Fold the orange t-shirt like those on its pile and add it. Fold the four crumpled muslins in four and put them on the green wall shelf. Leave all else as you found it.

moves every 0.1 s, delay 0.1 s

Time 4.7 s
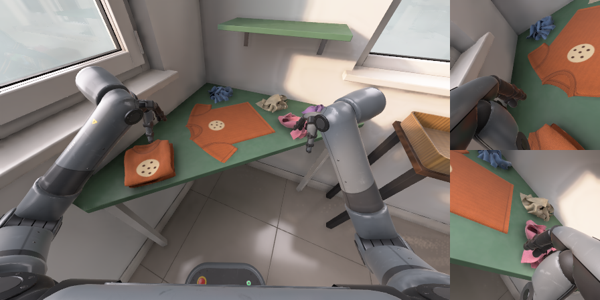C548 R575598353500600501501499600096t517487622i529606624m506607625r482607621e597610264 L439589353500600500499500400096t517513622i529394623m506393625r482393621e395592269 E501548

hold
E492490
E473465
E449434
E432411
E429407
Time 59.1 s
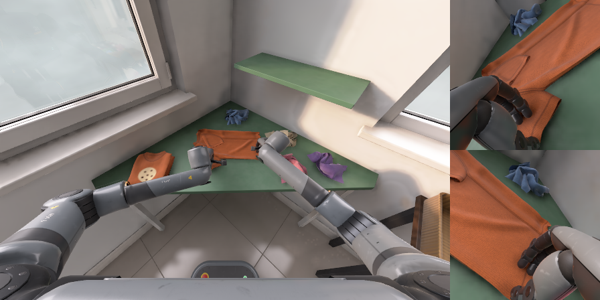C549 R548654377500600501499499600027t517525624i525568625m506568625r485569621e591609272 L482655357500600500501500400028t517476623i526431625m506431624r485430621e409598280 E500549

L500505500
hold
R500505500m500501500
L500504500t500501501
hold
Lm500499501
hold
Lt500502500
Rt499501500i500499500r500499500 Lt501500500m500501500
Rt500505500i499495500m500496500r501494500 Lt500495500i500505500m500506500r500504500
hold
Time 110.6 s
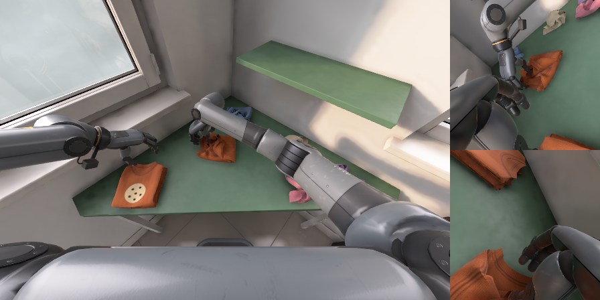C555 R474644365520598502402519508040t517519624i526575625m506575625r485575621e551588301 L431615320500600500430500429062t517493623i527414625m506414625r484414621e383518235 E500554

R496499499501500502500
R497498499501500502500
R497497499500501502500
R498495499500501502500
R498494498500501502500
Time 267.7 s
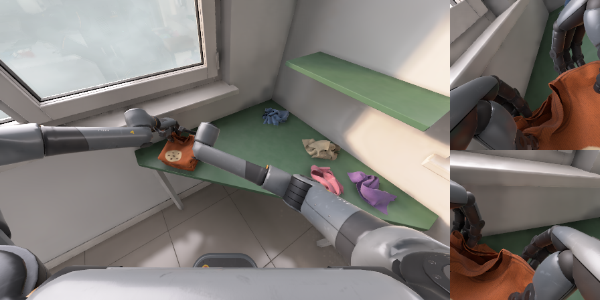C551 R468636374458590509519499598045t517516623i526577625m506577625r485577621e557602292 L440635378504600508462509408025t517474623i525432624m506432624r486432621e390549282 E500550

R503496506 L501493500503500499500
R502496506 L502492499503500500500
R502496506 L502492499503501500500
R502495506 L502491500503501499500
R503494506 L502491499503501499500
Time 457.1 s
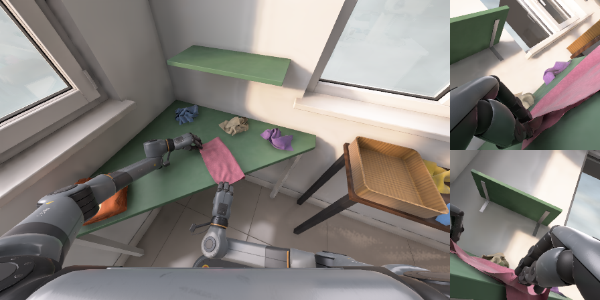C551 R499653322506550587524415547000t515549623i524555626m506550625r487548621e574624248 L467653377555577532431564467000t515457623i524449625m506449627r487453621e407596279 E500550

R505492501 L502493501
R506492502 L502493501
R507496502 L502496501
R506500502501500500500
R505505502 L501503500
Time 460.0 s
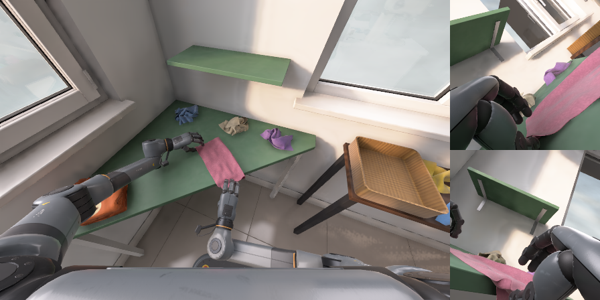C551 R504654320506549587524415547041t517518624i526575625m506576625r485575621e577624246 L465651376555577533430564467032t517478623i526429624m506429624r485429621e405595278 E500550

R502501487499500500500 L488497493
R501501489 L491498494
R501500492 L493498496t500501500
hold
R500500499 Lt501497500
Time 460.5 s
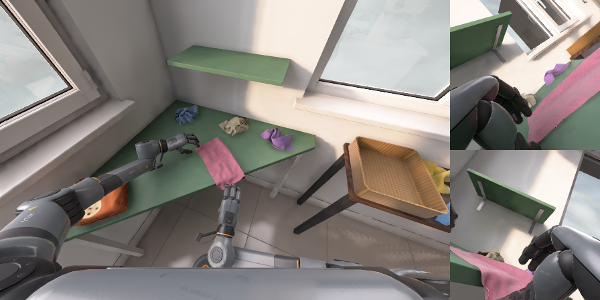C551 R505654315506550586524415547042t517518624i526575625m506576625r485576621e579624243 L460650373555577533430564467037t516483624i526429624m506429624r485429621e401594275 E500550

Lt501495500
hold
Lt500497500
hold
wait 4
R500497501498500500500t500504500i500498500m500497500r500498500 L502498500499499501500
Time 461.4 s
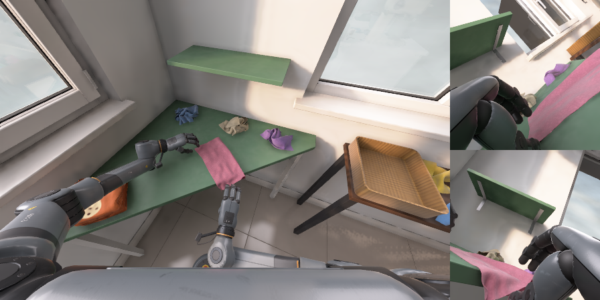C551 R505654315506550586524415547042t517518624i526575625m506576625r485576621e579624243 L460650373555577533430564467032t517478624i526429624m506429624r485429621e402594275 E500550

R501494503496500501500i500499500m500499500r500495500 L504495501498498502500
R502490505493499502500t501513498i500494499m500496499 L506492502497498504500
R502487506491498502500t500503500i500496500m500496500 L508491503496498506500
R502485508488498502500t500508498i500496499m500497499e511496502 L510490504495498507500
R502485510487499503500t499496500i500500501m500499500 L512490504495497507500
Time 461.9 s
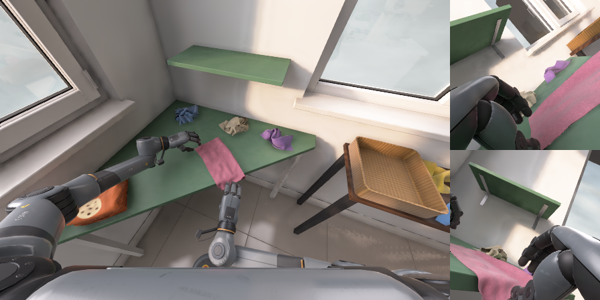C551 R505650317503560580525422558029t517526623i526570624m506572625r485571621e583622243 L463647374549582530427557462032t517478624i526429624m506429624r485429621e399589277 E500550

R501485511487498503500 L512490504494497508500
R501487511487497502500t500495501 L511491504494497508500
R501489512487497501500 L511492504495497507500
R501491513487497501500 L511495504495497507500
R500493514488497500500 L511496504495497507500
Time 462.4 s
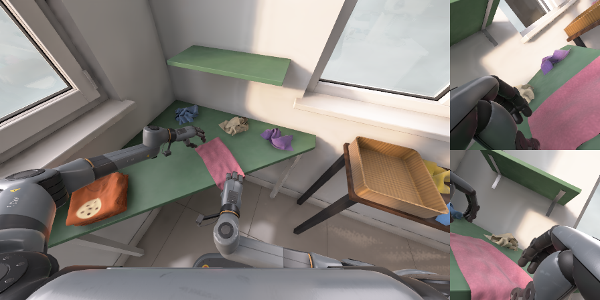C551 R506644323498578562524440576032t517523623i526571625m506571624r485571621e586621244 L469643376535591523423542452032t517478624i526429624m506429624r485429621e398578284 E500550

R500495514488497500500 L510497504495497507500
R500498516487496499500 L510499504495497507500
R500500518486495499500e498498516 L510500505495497508500
R500500521485494498500 L511501505494497508500
R500502523484494497500 L511503505494497508500
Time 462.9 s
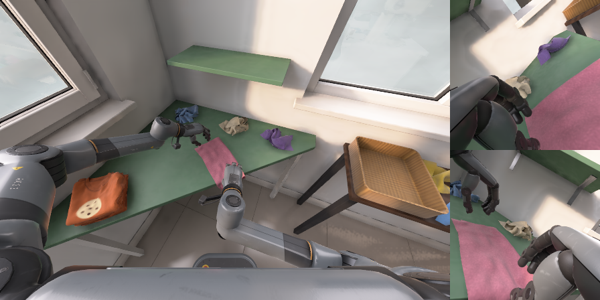C551 R506643331495591540517461590032t517523623i526571625m506571624r485571621e584621251 L475643379521597515421526444032t517478624i526429624m506429624r485429621e403567293 E500550

R499503524484494497500 L511504505494497508500
R498504523485494497500 L511505505495497508500
R498505522486494497500 L510506505495497508500
R499505520487494497500 L508507504496497507500
R499507515490496498500 L506507503497498505500
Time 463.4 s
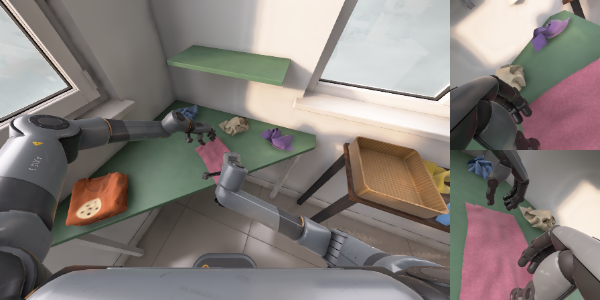C551 R505645343498599512505488599032t517523623i526571625m506571624r485571621e578619263 L480646381507600505422508438032t517478624i526429624m506429624r485429621e415557302 E500550

R499508510494497499500 L504508502498499503500
R499510506497498499500 L502510500499499502500
R500512502e501498502 L501510500
R500513500e502499500 L500510500
R501511500 L501508500
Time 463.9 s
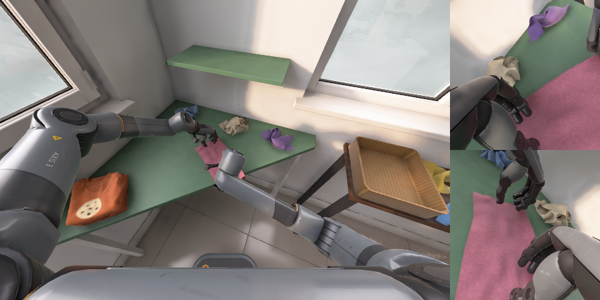C551 R505651346500600504501496600032t517523623i526571625m506571624r485571621e577618266 L481651381503600502423503436032t517478624i526429624m506429624r485429621e419560304 E500550

R501507500 L501505499
L500501500
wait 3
L500500500
hold
R500501499 L500501500
hold
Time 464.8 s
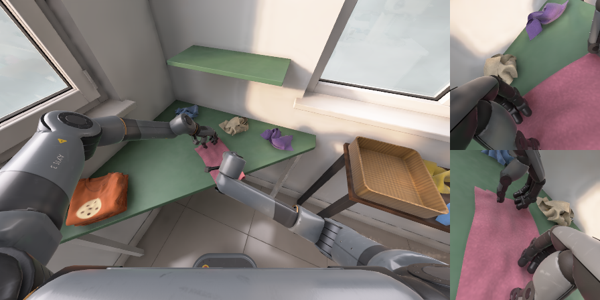C551 R505653346500600504501496600032t517523623i526571625m506571624r485571621e577618265 L481653381503600502423503436032t517478624i526429624m506429624r485429621e419561304 E500550

R500501500
L500500500
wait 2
R500501500 L501501500
R501501501
R503501501 L502501501
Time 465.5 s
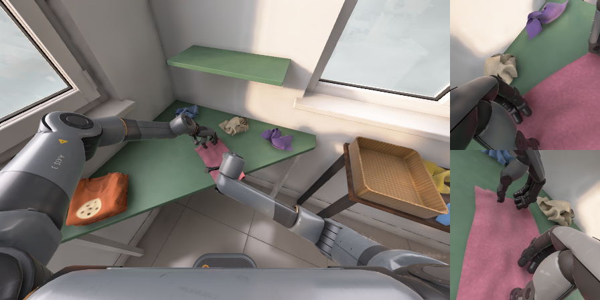C551 R505654347500600504501496600032t517523623i526571625m506571624r485571621e577618265 L482654381503600502423503436032t517478624i526429624m506429624r485429621e419561304 E500550

R504501502 L504500502
R505501503 L505500502
R505501503 L504500502
R504501502 L503501502
R503501501 L503501502
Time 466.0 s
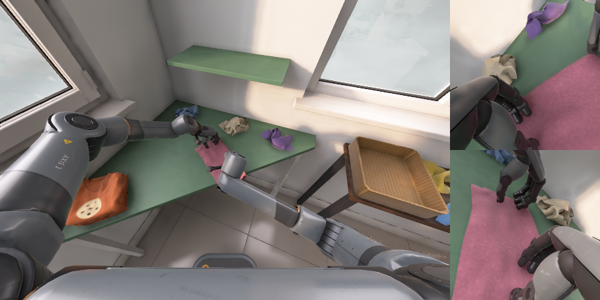C551 R507654348500600504501496600032t517523623i526571625m506571624r485571621e578618265 L483654382503600502423503436032t517478624i526429624m506429624r485429621e421562305 E500550

R502501501
hold
R501501500
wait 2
Rt499501500
hold
L500501500
L500502500
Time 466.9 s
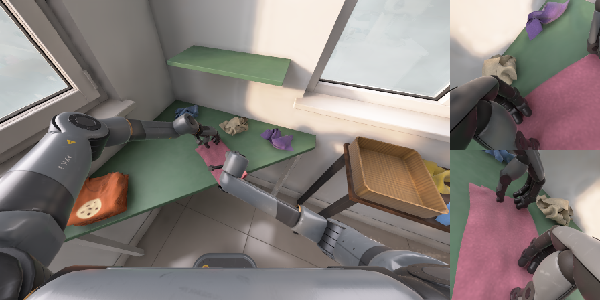C551 R508655348500600504501496600032t517523623i526571625m506571624r485571621e579618265 L484654383503600502423503436032t517478624i526429624m506429624r485429621e422563305 E500550

L500502500
hold
L500501500
hold
hold
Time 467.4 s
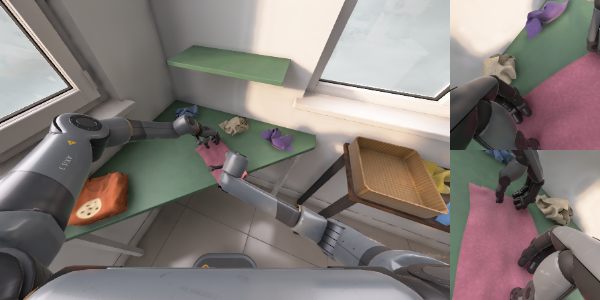C551 R508655348500600504501496600031t517523623i526571625m506571624r485571621e579618265 L484655383503600502423503436032t517478624i526429624m506429624r485429621e422563305 E500550

Rt500500501
L501500500
R501501501 L502500501
R503501501 L503501502
R504501502 L504501503
R504501503 L505501503
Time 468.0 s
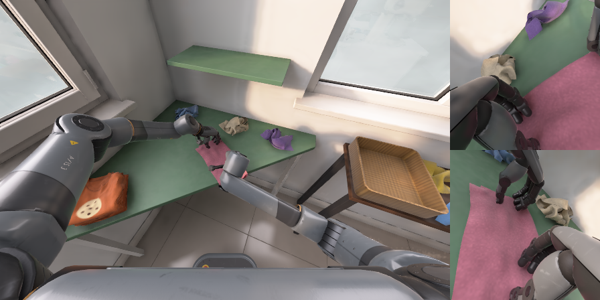C551 R509654349500600504501496600032t517523624i526571625m506571624r485571621e579617265 L485655384503600502423503436032t517478624i526429624m506429624r485429621e424564305 E500550

R505501503t499500499 L506501503t500499500
R504501503 L506501503
R503501502 L504501502
L503501501
R501500501 L501501501
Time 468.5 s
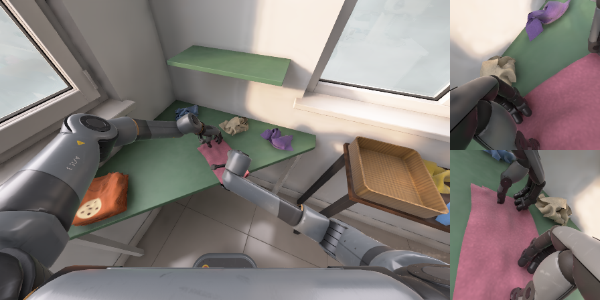C551 R510654350500600504501496600032t517523623i526571625m506571624r485571621e580617265 L487655385503600502423503436032t516478624i526429624m506429624r485429621e426564306 E500550

Rt500499500 Lt501498500
hold
R500500500
hold
R499501500500501500500 L500500500500501500500
R498501499500502500500 L500500500500502500500
R496501499500502500500 L500501501500503500500
R495501498500503500500t501500500 L500501501500503500500
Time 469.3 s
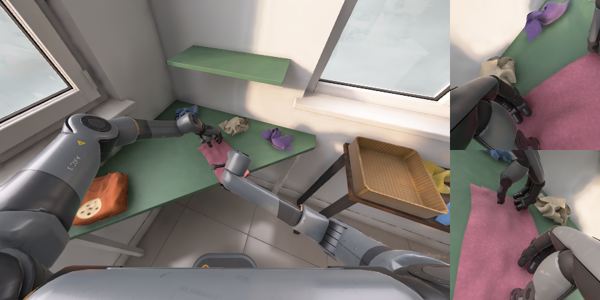C551 R510654350500600504503496600032t516523623i526571625m506571624r485571621e579618265 L487655385502600502422503438031t517477624i526429624m506429624r485429621e426565306 E500550

R494501498500504500500 L500501501500504500500t499500500
R493501498500505500500 L499501502500505500500
R493501498500505500500 L499501502500505499500
R495501499500504500500t501500501 L499501502500504499500
R496501499500503500500 L500501501500503500500t500501500
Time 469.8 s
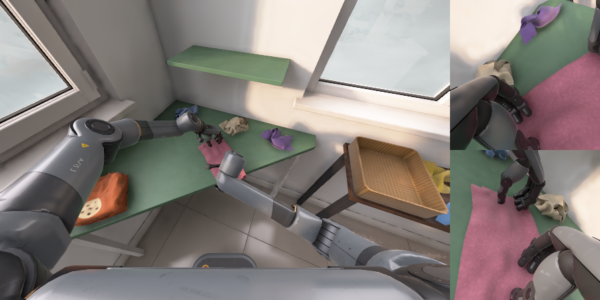C551 R507655349500600504511496599032t517523623i526571625m506571624r485571621e574619266 L487655386503600502417504444031t517477624i526429624m506429624r485429621e427568306 E500550

R497501499500502500500
L500500500500501500500
hold
hold
R499501500t501499500
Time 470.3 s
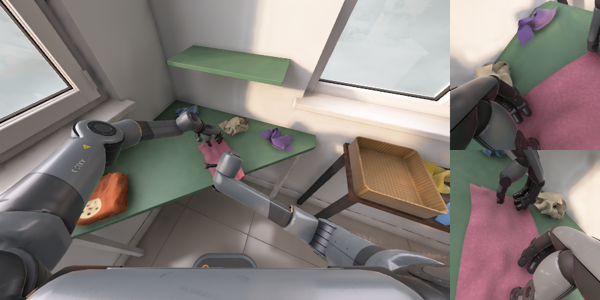C551 R506654348500600503513497599031t517524624i526571625m506571624r485571621e573619266 L487655386503600501416503446031t517477624i526429624m506429624r485429621e428568306 E500550

Rt501497500i500501500m500501500r500501500 Lt500503500i500498500m500497500r500497500
R499495500t501491500i501507500m500506501r499507500 L500494501t500510500i501492500m500492500r499492500
R500487500t501485499i501510499m500510500r499510500 L500486500t500514499i501490500m500490500r499490500
R500479500t500489500i501508500 L500479500t500509500
R500477500t499496500 L499477499t500503500
R502481499502499500500 L499479495501499499500i500499500
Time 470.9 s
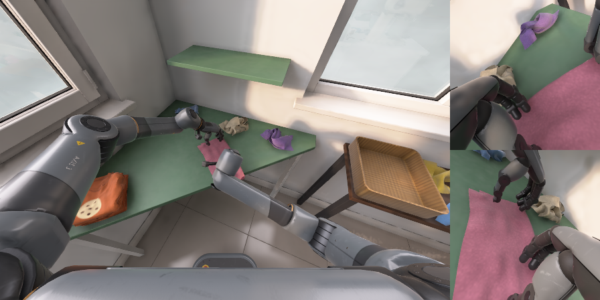C551 R506648348500600504513496599053t518511624i527580625m506580624r484580621e573618267 L487649386503600502416504446053t517489623i527419624m506419625r484419621e425562306 E500550

R504487497503497499500 L498483491502497497500
R508490494505495499500t500501500 L496486483504495495500t500499500
R510491492507493500500 L495488477505494493500
R513493489509492500500 L494489471506492492500
R515494488511490500500 L494491467507491491500
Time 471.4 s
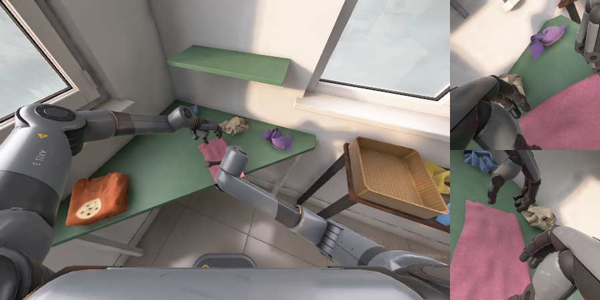C551 R509642346500599513505487599052t517512624i527581625m506581624r484581621e582618262 L486640378511599509421514440052t517488624i527419624m506419625r484419621e409554299 E500550

R516495487511489501500e536492478 L494493464508490490500
R516496487512489501500e537489476 L495494462509490489500
R516498487512489501500 L495495461509490489500
R515498486512489501500 L495497461509489490500
R513498487512490502500 L496499464509489492500e480521469
